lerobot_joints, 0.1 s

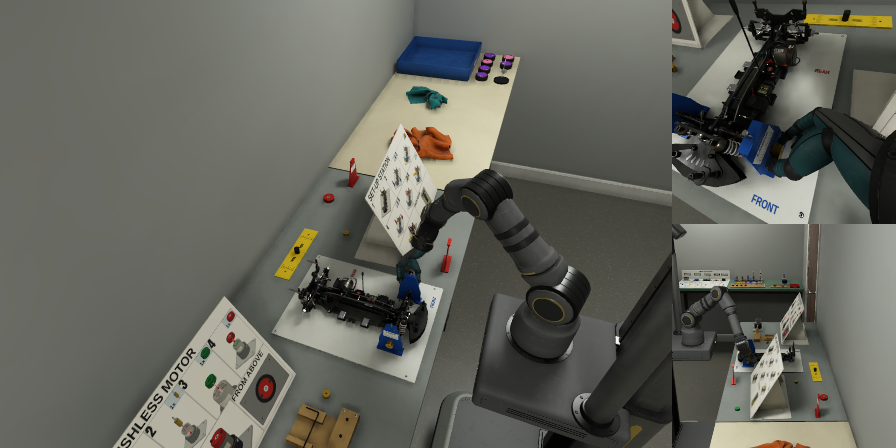R joints 18 44 -22 106 -121 -60 125, 397 -104 47, -39 65 -65, 86 0 -51, 13, tips 13 22 104, 13 57 105, 5 37 62. Torso joints 584. Base. Camera 230 706 1066, 32 -66 -68, -92 -38 -6
{"j1.pos": 17.7, "j2.pos": 43.6, "j3.pos": -22.0, "j4.pos": 106.3, "j5.pos": -121.4, "j6.pos": -60.4, "j7.pos": 124.7, "grip.pos": 16, "thumb_x.pos": 13.0, "thumb_y.pos": 21.6, "thumb_z.pos": 103.7, "index_x.pos": 13.3, "index_y.pos": 57.4, "index_z.pos": 104.6, "middle_x.pos": 5.3, "middle_y.pos": 36.6, "middle_z.pos": 62.2, "t1.pos": 584.0, "forward.pos": 0.0, "left.pos": 0.0, "turn_left.pos": 0.0}

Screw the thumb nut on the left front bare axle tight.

{"j1.pos": 28.9, "j2.pos": 39.6, "j3.pos": -14.8, "j4.pos": 117.9, "j5.pos": -102.9, "j6.pos": -56.9, "j7.pos": 91.9, "grip.pos": 14, "thumb_x.pos": 13.0, "thumb_y.pos": 23.6, "thumb_z.pos": 104.7, "index_x.pos": 13.3, "index_y.pos": 55.3, "index_z.pos": 105.6, "middle_x.pos": 5.1, "middle_y.pos": 36.8, "middle_z.pos": 62.0, "t1.pos": 583.9, "forward.pos": 0.0, "left.pos": 0.0, "turn_left.pos": 0.0}
